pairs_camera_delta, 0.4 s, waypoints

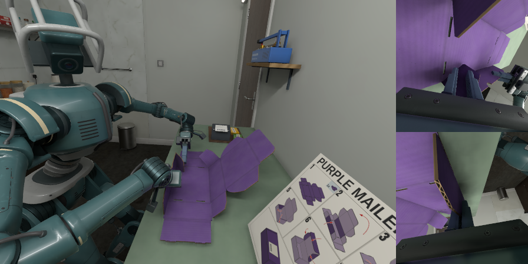R -107 185 660, 1 39 92, -100 -2 2, 3. L -64 131 834, -5 92 -39, 1 -39 -92, 19. Base. Camera 469, 5 -93 -36

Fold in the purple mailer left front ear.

R: position x=+1 y=+1 z=+0 rotation rx=+0.1 ry=+0.2 rz=+0.2 grip=-3 | L: position x=+50 y=-63 z=-2 rotation rx=+26.6 ry=+1.5 rz=+1.6 grip=+31 | base forward=+0 left=+0 turn_left=+0.0
